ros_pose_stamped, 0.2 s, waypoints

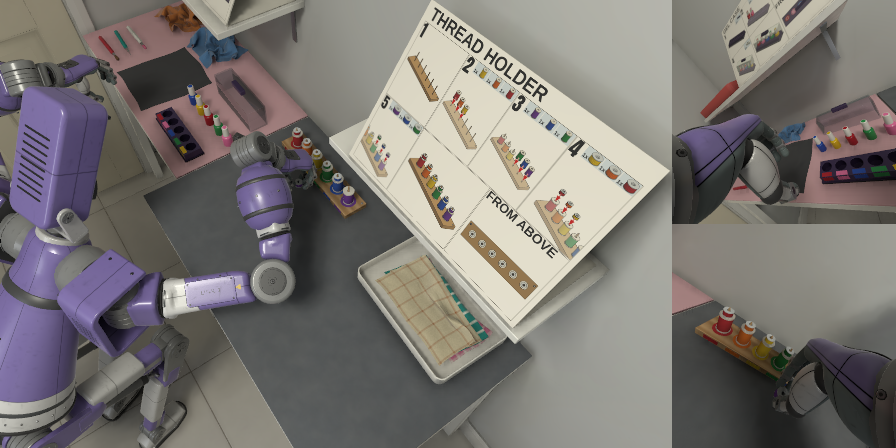R 627 -281 71, 3 -1 -100, 90 -43 4, 12, tips 15 33 125, 21 60 125, 4 61 126, -13 53 122. L 519 245 202, 34 3 -94, -94 -8 -34, 40, tips 15 -19 124, 21 -74 126, 4 -74 125, -13 -74 122. Base. Camera -9 -814 1081, 47 31 -83, 55 -84 0
right_pose: {position: {x: 0.6266, y: -0.2811, z: 0.0715}, orientation: {x: 0.844, y: 0.536, z: 0.011, w: 0.015}}
right_gripper: {position: 0.0125}
right_thumb: {thumb_x: 0.0149, thumb_y: 0.0328, thumb_z: 0.1247}
right_index: {index_x: 0.0209, index_y: 0.0596, index_z: 0.1253}
right_middle: {middle_x: 0.0043, middle_y: 0.0608, middle_z: 0.1257}
right_ring: {ring_x: -0.0129, ring_y: 0.0534, ring_z: 0.1218}
left_pose: {position: {x: 0.5193, y: 0.2451, z: 0.2018}, orientation: {x: -0.727, y: 0.664, z: -0.118, w: 0.129}}
left_gripper: {position: 0.0400}
left_thumb: {thumb_x: 0.0147, thumb_y: -0.0191, thumb_z: 0.1242}
left_index: {index_x: 0.0212, index_y: -0.0741, index_z: 0.1255}
left_middle: {middle_x: 0.0042, middle_y: -0.0742, middle_z: 0.1251}
left_ring: {ring_x: -0.0126, ring_y: -0.0744, ring_z: 0.1220}
base: {forward: 0.0000, left: 0.0000, turn_left: 0.000}

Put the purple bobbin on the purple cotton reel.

right_pose: {position: {x: 0.6292, y: -0.3033, z: 0.0915}, orientation: {x: 0.835, y: 0.550, z: 0.008, w: 0.013}}
right_gripper: {position: 0.0002}
right_thumb: {thumb_x: 0.0158, thumb_y: 0.0429, thumb_z: 0.1218}
right_index: {index_x: 0.0205, index_y: 0.0540, index_z: 0.1234}
right_middle: {middle_x: 0.0042, middle_y: 0.0557, middle_z: 0.1242}
right_ring: {ring_x: -0.0129, ring_y: 0.0533, ring_z: 0.1219}
left_pose: {position: {x: 0.5193, y: 0.2459, z: 0.2024}, orientation: {x: -0.727, y: 0.664, z: -0.118, w: 0.129}}
left_gripper: {position: 0.0398}
left_thumb: {thumb_x: 0.0148, thumb_y: -0.0196, thumb_z: 0.1242}
left_index: {index_x: 0.0211, index_y: -0.0734, index_z: 0.1255}
left_middle: {middle_x: 0.0042, middle_y: -0.0735, middle_z: 0.1250}
left_ring: {ring_x: -0.0126, ring_y: -0.0741, ring_z: 0.1220}
base: {forward: 0.0001, left: 0.0005, turn_left: 0.000}
